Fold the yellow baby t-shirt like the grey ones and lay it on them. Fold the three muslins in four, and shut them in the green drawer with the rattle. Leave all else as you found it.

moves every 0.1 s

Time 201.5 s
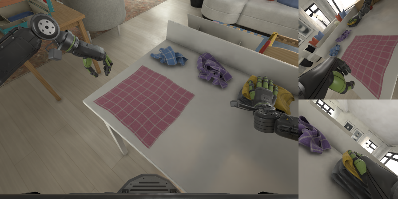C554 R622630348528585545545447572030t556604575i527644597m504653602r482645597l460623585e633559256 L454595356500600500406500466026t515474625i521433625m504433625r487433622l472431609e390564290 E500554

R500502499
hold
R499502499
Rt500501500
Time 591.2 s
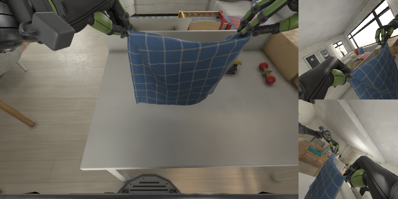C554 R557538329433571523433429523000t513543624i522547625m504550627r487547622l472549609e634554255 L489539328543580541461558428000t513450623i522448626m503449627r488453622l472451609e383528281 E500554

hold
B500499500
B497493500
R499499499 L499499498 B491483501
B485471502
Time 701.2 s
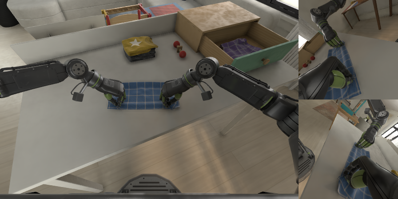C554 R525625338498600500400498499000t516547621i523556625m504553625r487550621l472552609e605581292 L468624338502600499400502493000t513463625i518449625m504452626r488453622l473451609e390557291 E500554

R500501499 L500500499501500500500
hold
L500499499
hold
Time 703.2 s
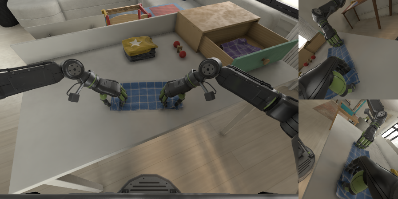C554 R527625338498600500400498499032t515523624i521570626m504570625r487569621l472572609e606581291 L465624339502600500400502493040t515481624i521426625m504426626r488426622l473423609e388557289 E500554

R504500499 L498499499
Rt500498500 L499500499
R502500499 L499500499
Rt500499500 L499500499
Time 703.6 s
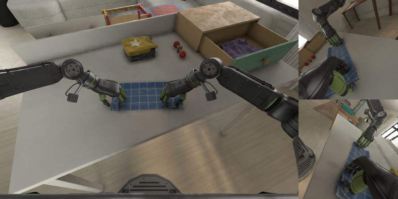C554 R528625338498600500400498499032t515523624i521570626m504570625r487569621l472572609e607580290 L464625338502600500400502493039t515480624i521426625m504426626r488426622l473423609e388557289 E500554

R501500499
hold
hold
R501498499t500500501 L500497499
R501495499 L500494499
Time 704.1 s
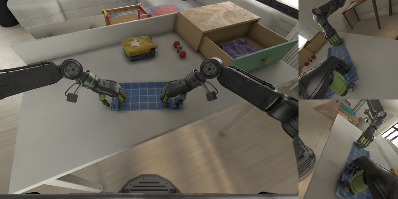C554 R528625338498600499400498499032t515523625i521570626m504570625r487569621l472572609e607580290 L464624338502600500400502493039t515480624i521426625m504426626r488426622l473423609e387557288 E500554

R502490500 L499490499
R502487499t500501500 L499487499
R501486499t500501499 L499486499
R501487499 L499487499
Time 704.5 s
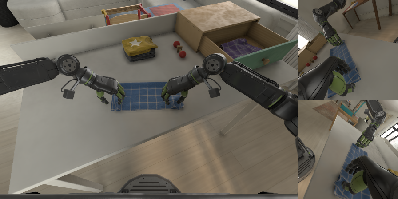C554 R529621338498600500400498499031t515524625i521570626m504570625r487569621l472572609e608579290 L463620338502600500400502493039t515480624i521426625m504426626r488426622l473423609e387555288 E500554

R501489499 L499490499
R501492499 L499493500
L500495500
hold
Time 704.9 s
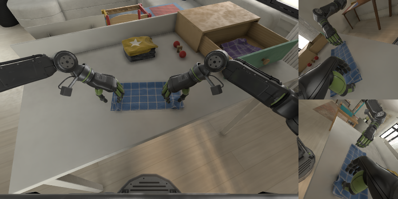C554 R529618338498600499400498499031t515524624i521570626m504570625r487569621l472572609e608577291 L463617339502600500400502493039t515480624i521426625m504426626r488426622l473423609e386554287 E500554

hold
hold
R501496507t500488500i500512499m500512500r500513500l500512500 L502498498t500511500i500490500m500490500r500489500l500492500
R501494515t500485500i500515499m500515500r500514501l500514500 L505497498
R499492523t500488500r500512500 L510495499i500492500
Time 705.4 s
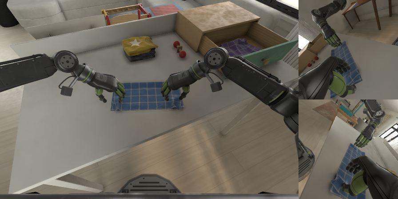C554 R529617341497600500400497499044t515518624i521576626m504577625r487577622l472579610e606577292 L463617338502600500400502493050t515485624i521421626m504421626r488420622l472419610e386554288 E500554

R497492528i500505500l500505499 L514494499l500496500
R494493529m500501500l500502500 L517495499
R491495527 L519496499
R487497524500500499500 L523498499501501500500e513497514
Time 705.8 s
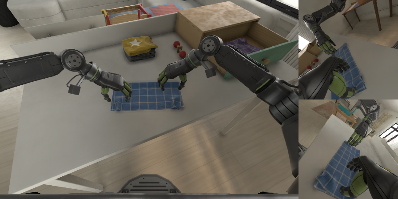C554 R527614354497600499400497499060t515509624i521584625m504585625r487584621l472587609e598575300 L471615338502600500400502493060t515491624i521416625m504416626r488415622l472413610e390554291 E500554

R482499522 L527499498501502501500e518497518
R476501520501500499500 L531501498500503501500e520498519
R472502517501500498500 L534501499500503501500
R471503512 L533502498500503501500
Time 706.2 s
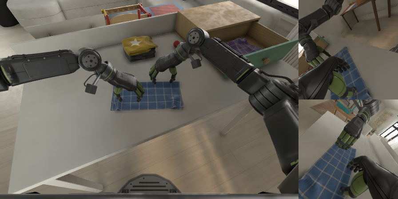C554 R517614363499600499400499499061t515509624i521584625m504584625r487584621l472587609e585573307 L484615338500600500400500497060t515491624i521416625m504416626r488415622l472413610e398552299 E500554

R471503509 L532502498
R471507504e475498507 L529505498
R472509500 L526508498
R478509498 L520508499
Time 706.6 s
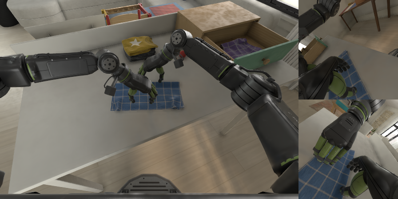C554 R506617366500600499400500499061t515509624i521584625m504585625r487585621l472587609e574573310 L495617338500600500400500498060t515491624i521416625m504416626r488415622l472413610e407553305 E500554

R483508497 L515506499
R491504498 L508503499
R498501498501500500500
hold
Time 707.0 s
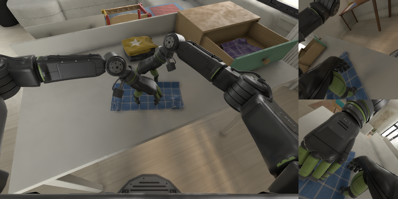C554 R500620366500600500400500499061t515509624i521584625m504585625r487585621l472587609e570574311 L500620338500600500400500498060t515491624i521416625m504416626r488415622l472413610e411555307 E500554

hold
hold
R501504498 L501504499
R501509498500499500500 L501509500
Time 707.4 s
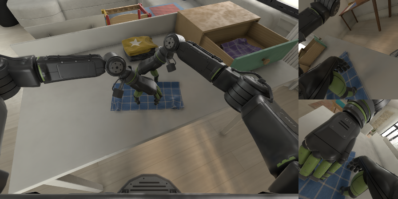C554 R500621366500600500400500499061t515509624i521584625m504585625r487585621l472587609e571575311 L500620338500600500400500498060t515491624i521416625m504416626r488415622l472413610e411555307 E500554

R501512498500498499500 L502511500500499500500
R501511497 L502510500
R501508497500499500500 L501508500501499500500
R501504498 L501505499
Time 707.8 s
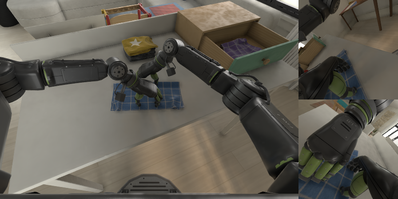C554 R500626365500600500400500497060t515509624i521584625m504584625r487585621l472587609e570577310 L501625338500600500400500497060t515491624i521416625m504417625r488415622l472413610e412558307 E500554

R501505498 L500504499m500499500
Li500499500
R501504499 Lm500498500
Rt501501500 Lt500499500
L499503499i500498500
Rm501501501
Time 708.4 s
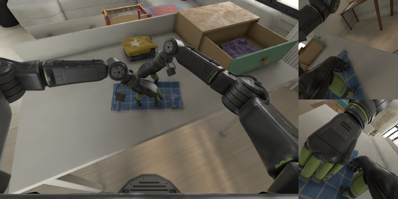C554 R500626366500600501400500497061t515509624i521584625m504584625r487585621l472587609e569577311 L501625339501600501400501496060t515491624i521416625m504416625r488415622l472413610e412558308 E500554

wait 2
R501503498t500506500i500495500m500495500r500495500l500496500 L500502499t500494500i500505500m500504500r500505500l500504500
Lm500505500
Ri500495500r500495500l500496500 Li500505500r500505500
Rt500505500i500495500m500495500r500495500l500497500 Lt500495500i500505500m500505500r500505500l500503499
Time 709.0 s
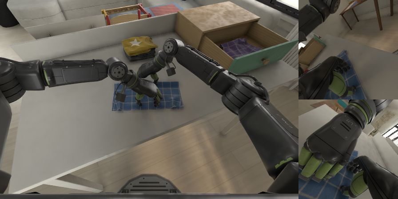C554 R500626366500600500400500497053t515512624i521580625m504580625r487579621l472582610e569577311 L501625339501600501400501496052t515487624i521419625m504420625r488420622l472417610e412558308 E500554

Rt500505500i500495500r500495500l500496500 Li500505500m500505500r500505500
Rt500505500i500495500m500496500r500495500 L499503499t500496500i500505500r500505500l500504500
Rt500505500i500495500m500496500r500495500l500496500 Lt500496500i500505500m500504500r500505500l500506500
Ri500495500m500496500r500495500l500496500 Lt500496500i500505500m500504500r500505500
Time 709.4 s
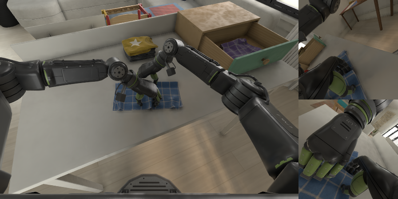C554 R500626366500600500400500497046t514515624i521576625m504575625r487573621l472578610e569577311 L501625339501600501400501496046t515484624i521423625m504425625r488426622l472422609e412558308 E500554

Rt501505500i500495500m500496500r500495500 Lt500495500m500504500r500505500l500505500
Rt501500500i500495500m500496500r500495500l500496500 L499502499i500505500m500504500r500505500l500505500
Ri500495500m500496500r500495500l500496500 Lt501495500m500504500r500505500l500505500
Ri500495500m500496500r500495500l500496500 L499503499t501495500i500505500m500504500r500505500l500505500
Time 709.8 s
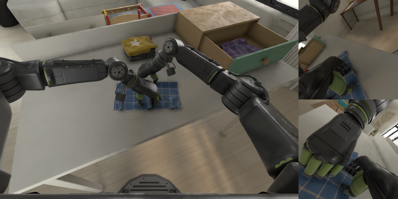C554 R500625366500600500400500497040t515516624i521571625m504570625r487567621l472573610e569577311 L501625339500600501400501496037t515480624i521427625m504430625r488433622l472429609e412558308 E500554

Rt500499500i500495500m500496500r500495500l500496500 Lt500495500i500505500m500504500r500505500l500505500
Ri500495500m500496500r500495500l500495500 Lt500495500m500504500r500505500l500505500
R502504499i500495500m500496500r500495500l500495500 Lt500495500i500505500m500504500r500505500l500505500
Ri500495500m500496500r500495500l500494500 Lt500495500i500505500m500504500r500505500l500505500
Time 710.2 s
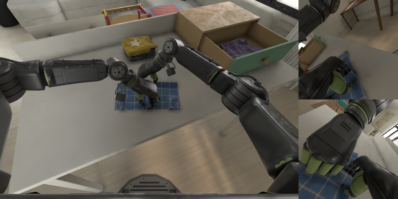C554 R500625366500600500400500497035t515515624i521565625m504564625r487560622l472567610e569577311 L501625339501600501400501496027t514475625i521432625m504436625r488440622l472436609e412558308 E500554

Ri500495500m500496500r500495500l500494500 Lt500494500i500505500m500504500r500505500l500505500
Ri500495500m500496500r500495500l500494500 L499502499t501494500i500505500m500504500r500505500l500505500
Ri500494500m500496500r500495500l500494500 Lt501494500i500505500m500505500r500505500l500505500
Ri500494500m500496500r500495500l500494500 L499503499t500494500i500505500m500505500r500505500l500505500
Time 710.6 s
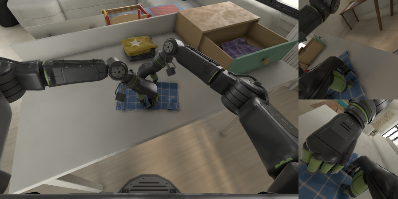C554 R500625366500600500400500497029t515515624i521559626m504559625r487553622l472559610e569577311 L501625339501600501400501496015t515469625i521437626m504441625r488446622l472443609e412558308 E500554

Ri500494499m500496500r500495500l500494500 Lt500494500i500506500m500505500r500505500l501505500
R503503499i500494499m500496500r500495500l500494500 Lt500494500i500506500m500505500r500506500l501505500
Ri500495500m500496500r500496500l500494500 Lt500493500i500506500m500505500l500505500
R502503499m500496500l500495499 Lt500493499i500507499m500505500l500505500
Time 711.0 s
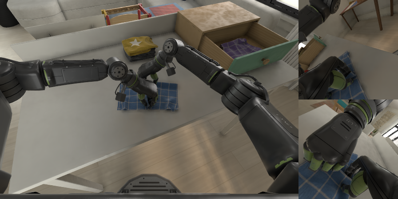C554 R500626366500600500400500497023t515516624i521553625m504555625r487548622l472552610e569577311 L501625339501600501400501496005t515464625i521442626m504447625r488451622l472448609e412558308 E500554

Ri500496500m500496500 Lt500492499i500507499m500505500
R502504498i500495499m500496500 Lt500492499i500507499m500506499
Ri500495499m500496500 Lt501490497i499505498m500503498
Rm500496500 L499503499t503476491i499512495m500507496
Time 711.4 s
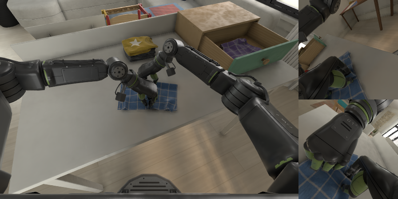C554 R500626366500600500400500497017t514516624i521548625m504549625r487547622l472549609e569577311 L501625339501600501400501496001t514463626i521446626m504448626r488452622l472451609e412558308 E500554

R502503499t501514499i500497499m500500499 Lt504464483i498518492m501511495
Rt502527495i499492496m500497498 Lt505462481i498520491m501512494
Rt504538489i498486493m500494496
Rt504533488i498485492m501492497
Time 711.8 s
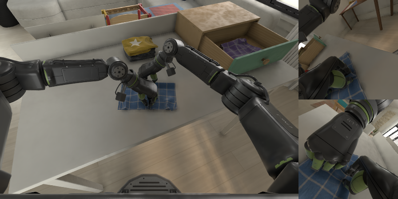C554 R500626366501600500400501497000t515530623i521545624m504546623r487547622l472549609e569577311 L501625339500600501400500496000t515461625i523447626m503448626r488452622l472451609e412558308 E500554

R500503499i498485492m501492497
Rt503531488m501491497
hold
Rt503532487
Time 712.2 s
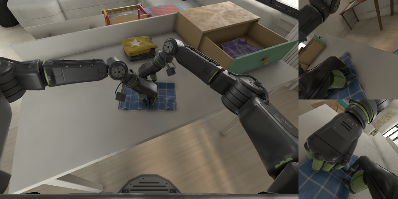C554 R500626366501600500400501497000t516531623i521546624m503545624r487547622l472549609e569577311 L501625339500600501400500496000t515461625i523447626m503448626r488452622l472451609e412558308 E500554

R501503499
hold
hold
hold
hold
hold
hold
hold
L499503498
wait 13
R501500499 L499500498
R501496499 L499497498
R501491499 L499492498
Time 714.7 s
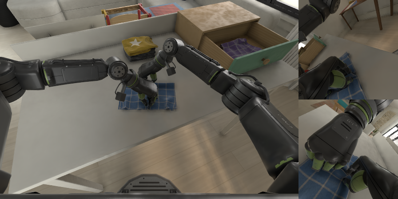C554 R500625365501600500400501497000t516534623i521547625m503544624r487547622l472549609e569576310 L501624339500600501400500496000t515461625i523447626m503448626r488452622l472451609e412558308 E500554

R501487499 L499487498
R500484498 L500485498
R500484498 L501485498
R501484499 L501484499
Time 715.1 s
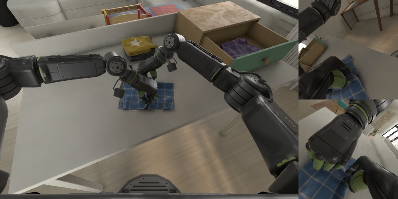C554 R500620365501600500400501497000t516535623i521548625m503543624r487547622l472549609e571574311 L501620338500600501400500496000t515461625i523447626m503448626r488452622l472451609e411555307 E500554

R501485500 L500485499
R501485500 L500486499
R500485499 L500486498
R500487499 L500488498
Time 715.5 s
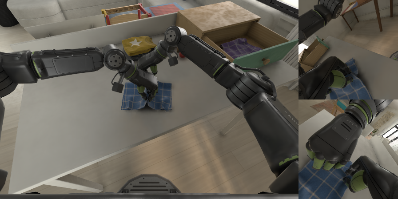C554 R501613365501600500400501497000t516535623i521548625m503543624r487547622l472549609e571572311 L501613338500600501400500497000t515460625i523447626m503448626r488452622l472451609e410552307 E500554

R500491499 L501491499
R501495499 L501495499
hold
hold
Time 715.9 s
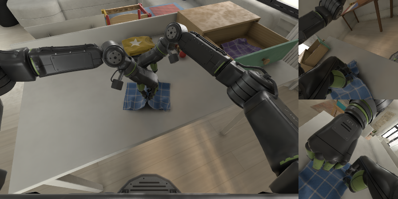C554 R501611365501600500400501497000t516535623i521548625m503543624r487547622l472549609e571571312 L501611338500600501400500497000t515460625i523447626m503448626r488452622l472451609e410551307 E500554

hold
R500494499 L500494499
R500488499 L500488499e499491500
R500481499 L500482499
R501477498 L500478498
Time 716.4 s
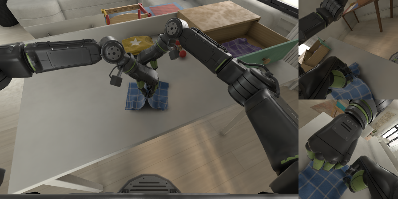C554 R500606365501600500400501497000t516535623i521548625m503543624r487547622l472549609e572569312 L501606338500600501400500497000t515460625i523447626m503448626r488452622l472451609e410548307 E500554

R501475498e500486503 L500475499
R500475499e498484504 L500475499
R500475499 L501475499
R500476499 L501476499
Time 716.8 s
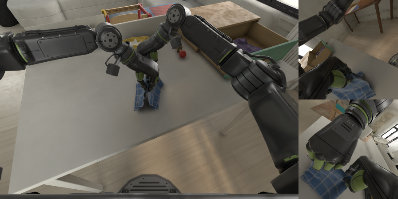C554 R500597365501600500400500497000t516535623i521548625m503543624r487547622l472549609e572563314 L501596338500600501400500497000t515460625i523447626m503448626r488452622l472451609e409543307 E500554

R501475499 L501475500
R500475499 L500475500
R500475499 L500476500
R500475499 L500476500
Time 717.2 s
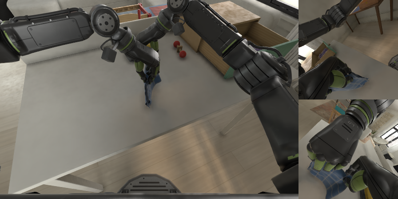C554 R500587365500600500400500497000t516535623i521548625m503543624r487547622l472549609e571558315 L501587339500600501400500497000t515460625i523447626m503448626r488452622l472451609e410539306 E500554

R501475500 L500476500e503488500
R501476501 L501475501e502487499
R501476502 L501475502
R500476503 L500476503
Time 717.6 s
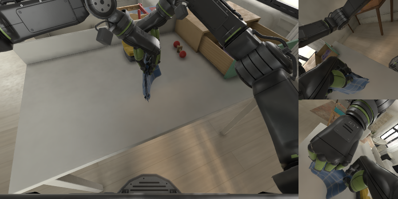C554 R500576366500600500400500497000t516535623i521548625m503543624r487547622l472549609e569552316 L501575340500600501400500497000t516459625i523447626m503449626r488452622l472451609e411534306 E500554

R500475504 L500476503
R500476504 L500476504
R501476504 L501476504
R501476505 L501476505
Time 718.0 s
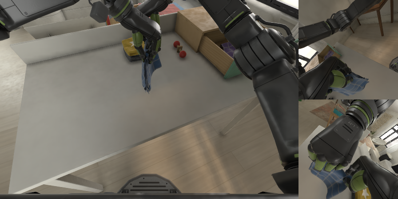C554 R500566368500600500400500497000t516535623i521548625m503543624r487547622l472549609e565545316 L501565342500600501400500497000t516459625i523447626m503449626r488452622l472451609e413530306 E500554

R500476505 L500475505e508489501
R500477505 L500476505e508488500
R501481504 L500481504
R501486503 L501486502
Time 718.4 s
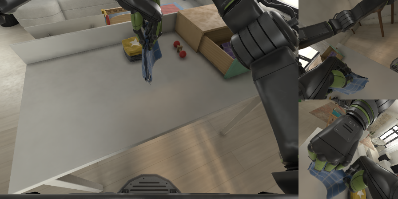C554 R500557370500600500400500497000t516535623i521548625m503543624r487547622l472549609e559537316 L501556344500600501400500497000t516459625i523447626m503449626r488452622l472451609e416525306 E500554

R501492501 L501492501
hold
hold
hold
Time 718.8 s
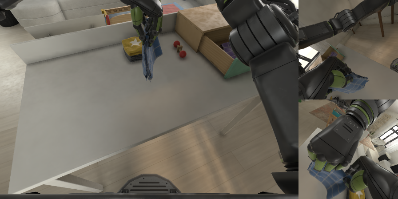C554 R500554371500600500400500497000t516535623i521548625m503543624r487547622l472549609e557535316 L501554345500600501400500497000t516459625i523447626m503449626r488452622l472451609e417525306 E500554

hold
hold
hold
hold
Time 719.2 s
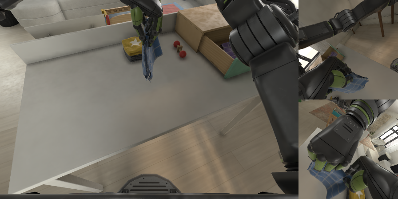C554 R500554371500600500400500497000t516535623i521548625m503543624r487547622l472549609e557535316 L501554345500600501400500497000t516459625i523447626m503449626r488452622l472451609e417525306 E500554

hold
hold
hold
hold
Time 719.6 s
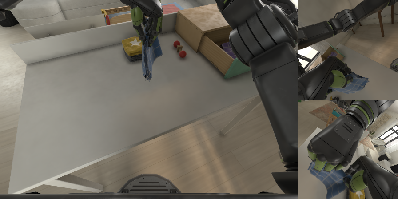C554 R500554371500600500400500497000t516535623i521548625m503543624r487547622l472549609e557535316 L501554345500600501400500497000t516459625i523447626m503449626r488452622l472451609e417525306 E500554

hold
hold
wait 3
B501497501
B502492502
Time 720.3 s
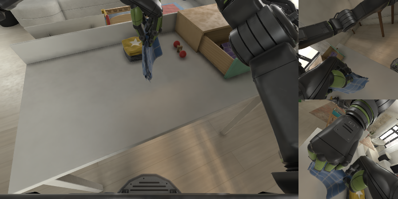C554 R500554371500600500400500497000t516535623i521548625m503543624r487547622l472549609e558535316 L501554345500600501400500497000t516459625i523447626m503449626r488452622l472451609e417525307 E500554

B502487504
B503482505
B505476507
B507471509
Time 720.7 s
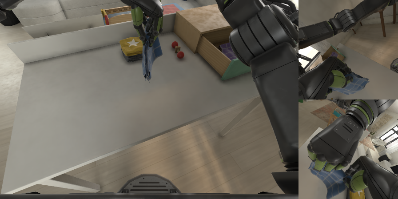C554 R501554372500600500400500497000t516535623i521548625m503543624r487547622l472549609e560535316 L501554345500600501400500497000t516459625i523447626m503449626r488452622l472451609e419525307 E500554

B507466510
B508462511
B509458512
B510454514
